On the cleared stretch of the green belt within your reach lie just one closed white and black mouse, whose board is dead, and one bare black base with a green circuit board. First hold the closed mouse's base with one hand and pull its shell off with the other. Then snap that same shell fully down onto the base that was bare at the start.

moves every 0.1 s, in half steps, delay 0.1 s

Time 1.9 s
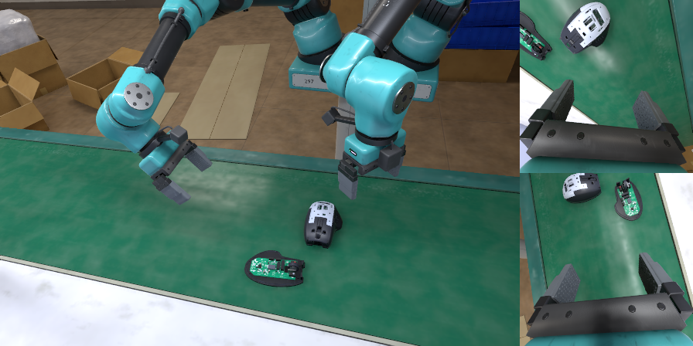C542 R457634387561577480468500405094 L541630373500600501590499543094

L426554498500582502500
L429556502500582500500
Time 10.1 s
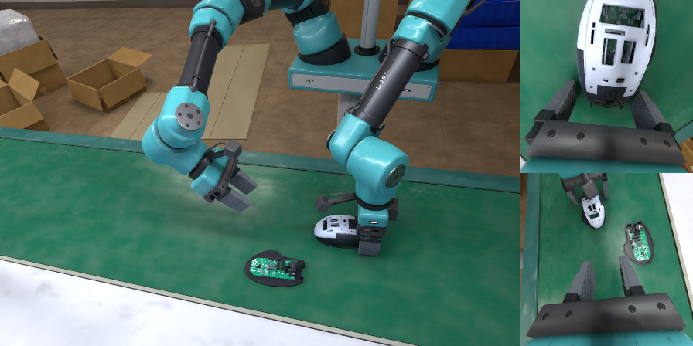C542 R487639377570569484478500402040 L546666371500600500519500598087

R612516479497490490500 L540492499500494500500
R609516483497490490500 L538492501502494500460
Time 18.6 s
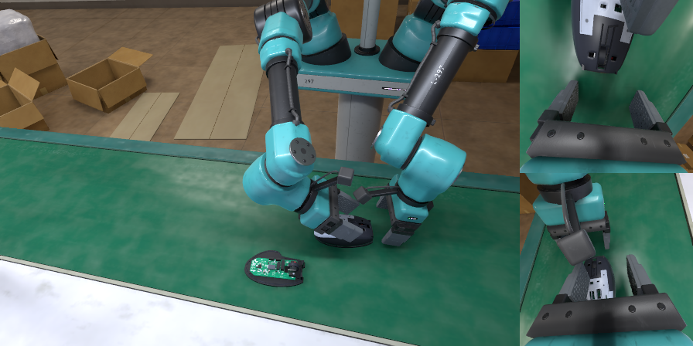C542 R535647366580559492490500400060 L556663375477597512511490599086

R403502487503528506500 L487496488490510485500
R399508482503532508500 L487496488490510485500
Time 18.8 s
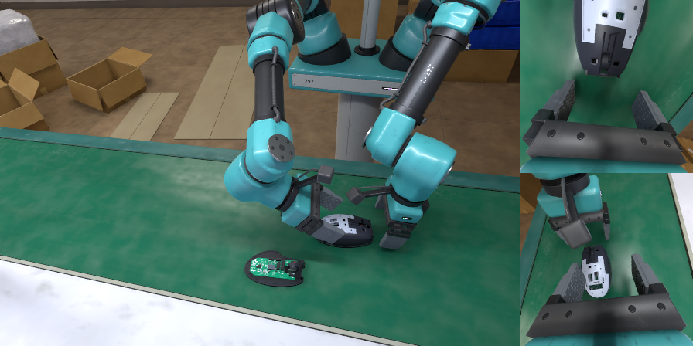C542 R525645365579560489486500401078 L555663373483598509514494599090

R396510482503534508500 L488496486490510483500
R399508482503534508500 L490496486490510483500
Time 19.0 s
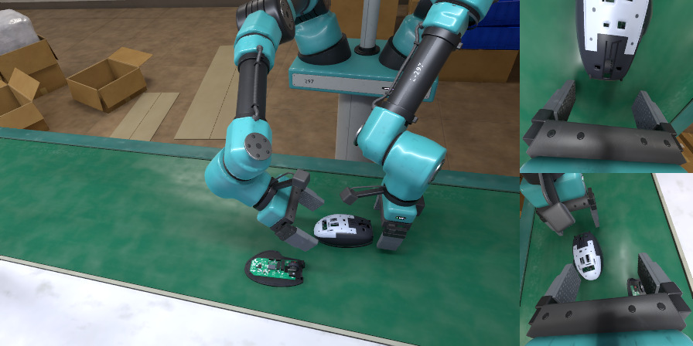C542 R514646363576562480474501403094 L554662372489599506517496598090

R397510482503534508500 L489496488492510485500
R397510482503534508500 L493498493495506491500
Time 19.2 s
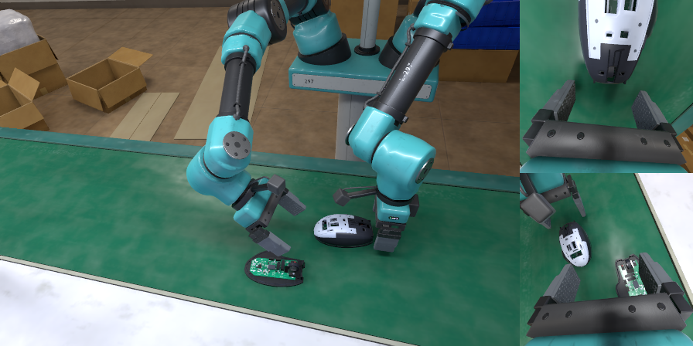C542 R503647361570565471462501408094 L552662370496600502521499598090

R405508483503530508500
R441504488501520506500 L500500500
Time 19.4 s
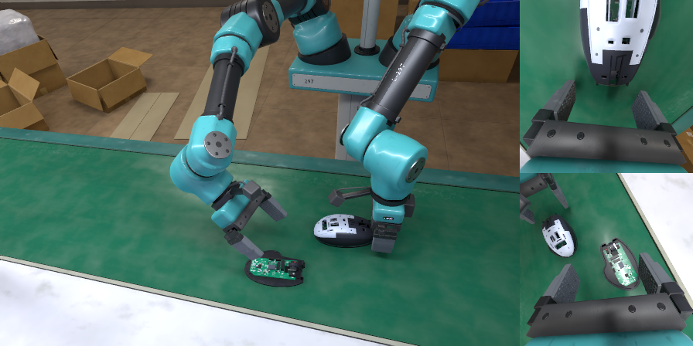C542 R492648359564567464450501413094 L552661369500600501523499597090

R482504496
R500500500
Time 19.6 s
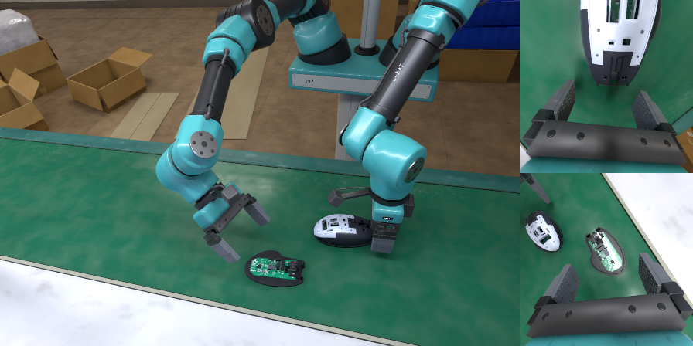C542 R484649358560569459443500418094 L552661369500600500523500597090

hold
R502500498
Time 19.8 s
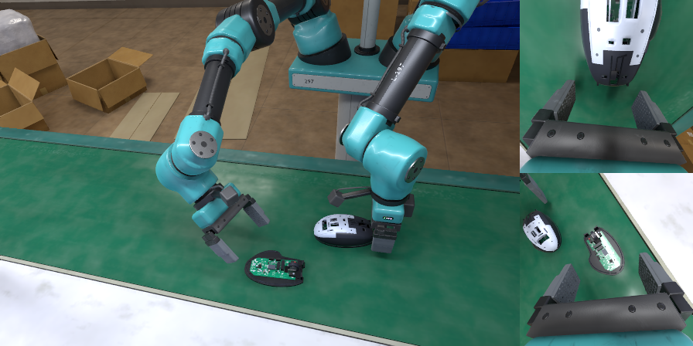C542 R484649358559569459443500418094 L552661369500600500523500597090

R513508494
R526514487
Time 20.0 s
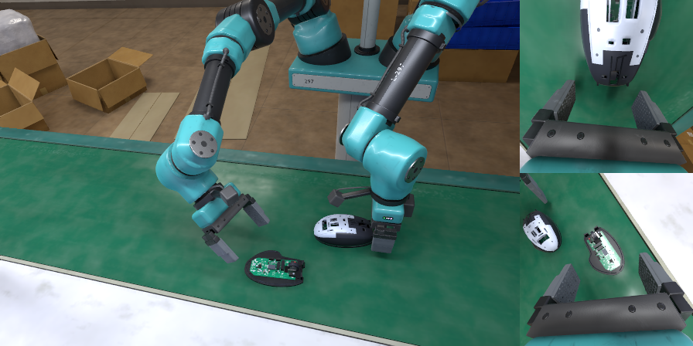C542 R484649358559569459443500418094 L552661369500600500523500597090

R530516484
R530516486500498500500
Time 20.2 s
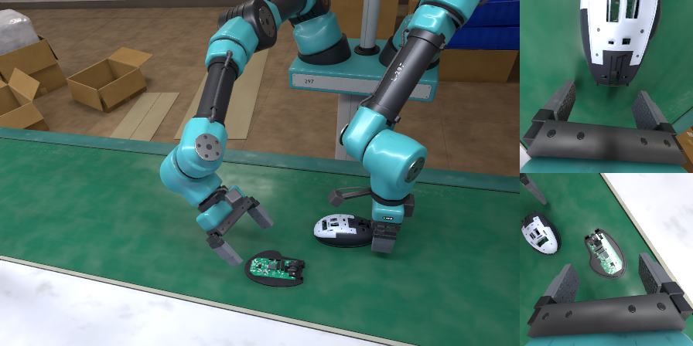C542 R487650356559569459443500418094 L552661369500600500523500597090

R530516486
R528518486
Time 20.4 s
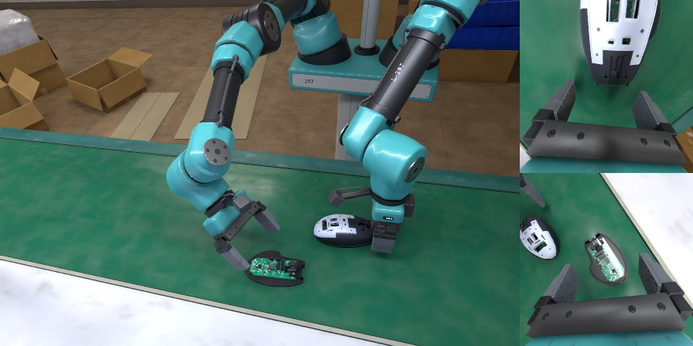C542 R490652355559569459443500418094 L552661369500600500523500597090

R517530492
R506542497
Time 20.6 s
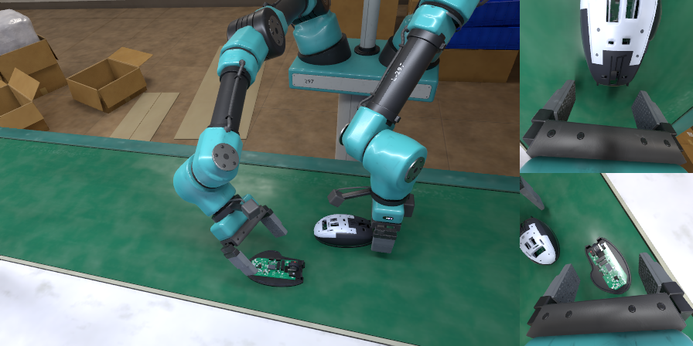C542 R494654353560569459444500417094 L552661369500600500523500597090

R500528500
R500510500
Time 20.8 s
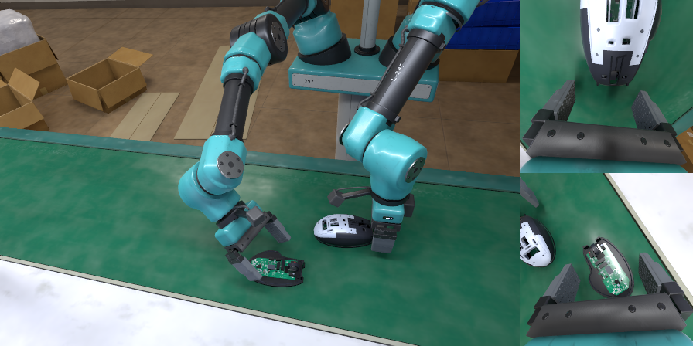C542 R494658353560569459444500417094 L552661369500600500523500597090

hold
hold
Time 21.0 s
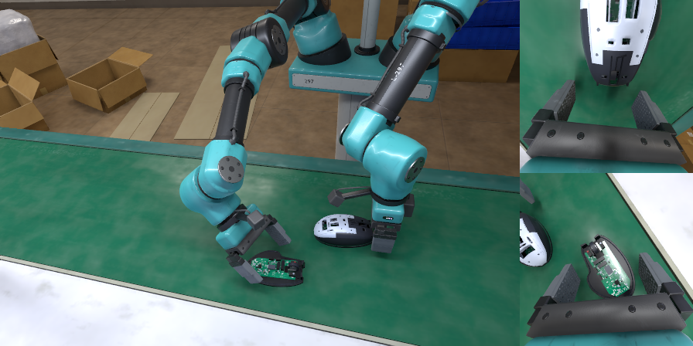C542 R494660353560569459444500417094 L552661369500600500523500597090

hold
R500504500
R500510500
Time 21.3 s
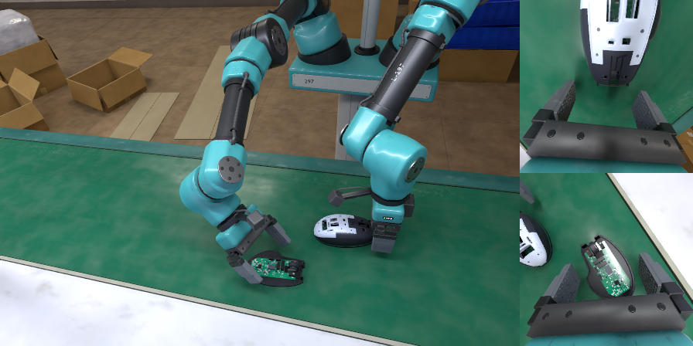C542 R494660353560569459444500417094 L552661369500600500523500597090

R500512500
R500512500
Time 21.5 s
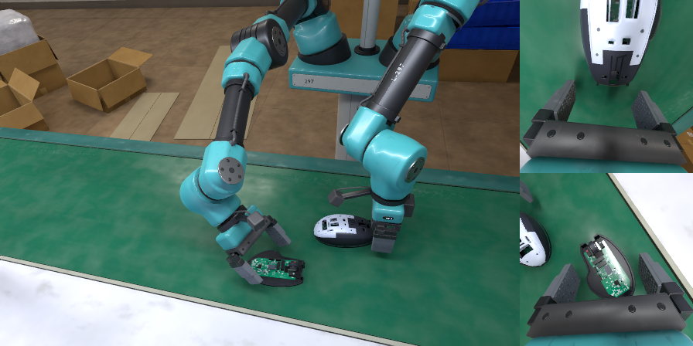C542 R494661353560569459444500417094 L552661369500600500523500597090

R500512500
R500512500
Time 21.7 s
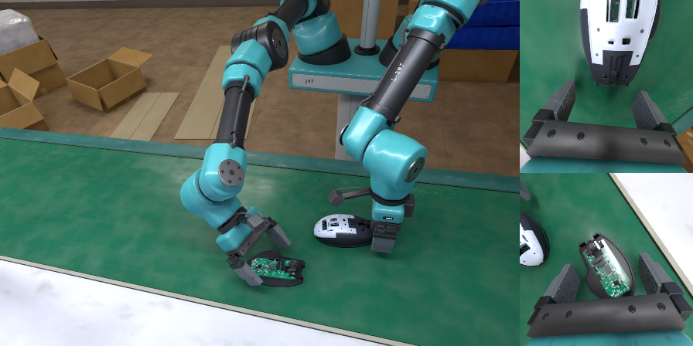C542 R494662353560569459444500417094 L552661369500600500523500597090

R500510500
R500510500
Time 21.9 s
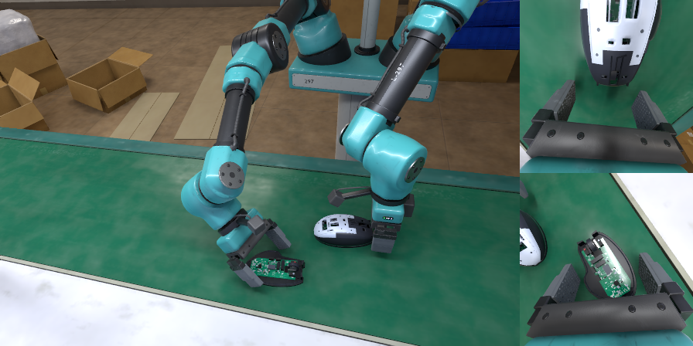C542 R494663353560569459444500417094 L552661369500600500523500597090

R500500500
hold
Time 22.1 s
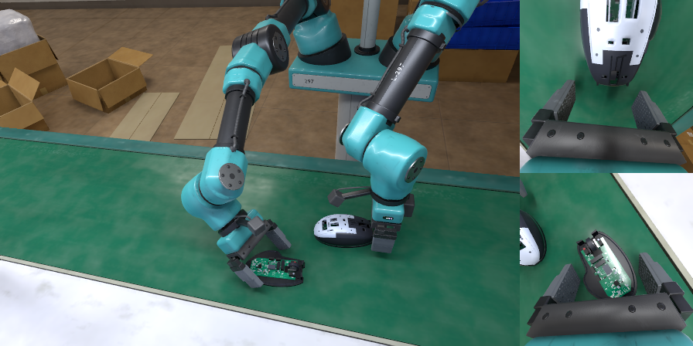C542 R494664353560569459444500417094 L552661370500600500523500597090

hold
hold
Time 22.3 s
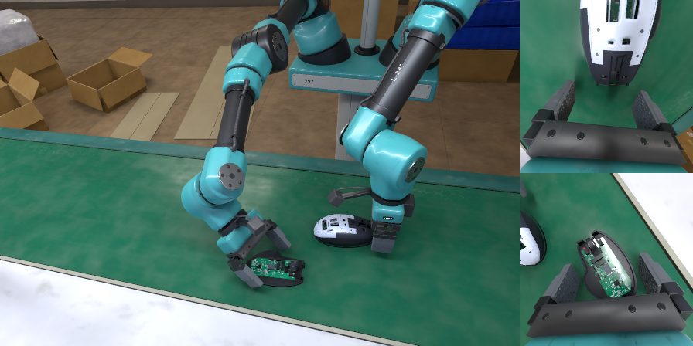C542 R494664353560569459444500417094 L552661369500600500523500597090

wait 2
R500500498500500500494 L490504503
L481510506500498500500
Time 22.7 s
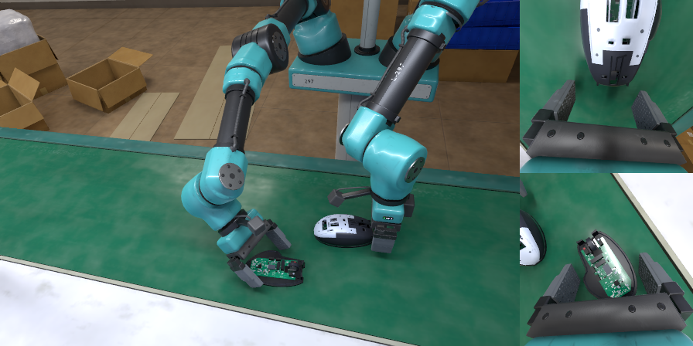C542 R494663353560569459444500417094 L551661370500600500523500597090

R500500500500500500494 L477512505
L479512503500496500500
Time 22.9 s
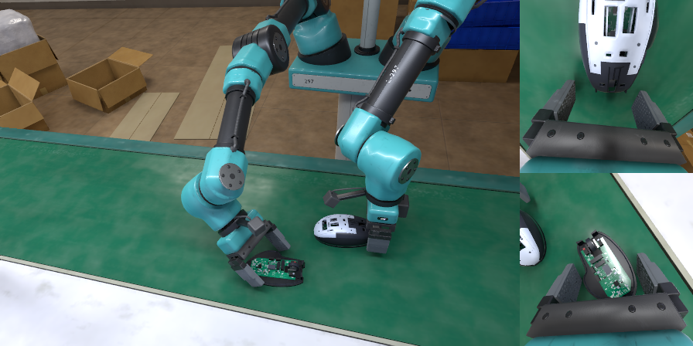C542 R494664353560569460444500417085 L549663370500600500523500597090

R500500500500500500494 L479508503
L481506504
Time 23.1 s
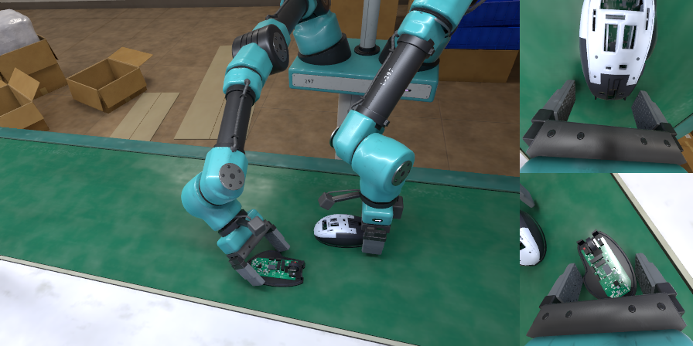C542 R494663353560569460444500417081 L547664371500600500521500598090

R500500500500500500494 L481504504
L481504504
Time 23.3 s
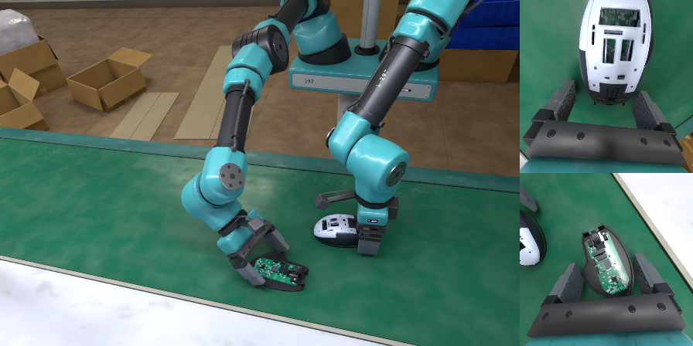C542 R494664353560569460444500417081 L545665371500600500521500598090

L488502502
hold
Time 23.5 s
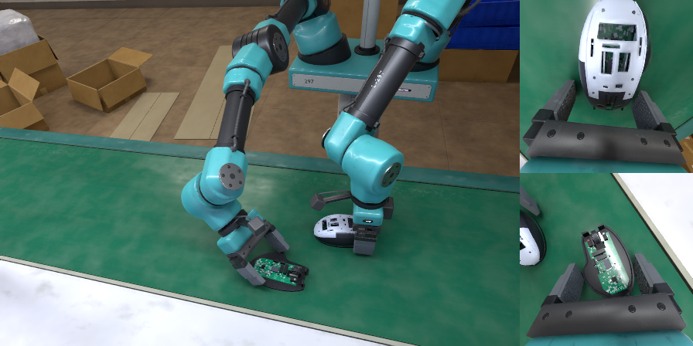C542 R494664353560569460444500417081 L543665371500600500521500598090

hold
L500500500500500500494
hold
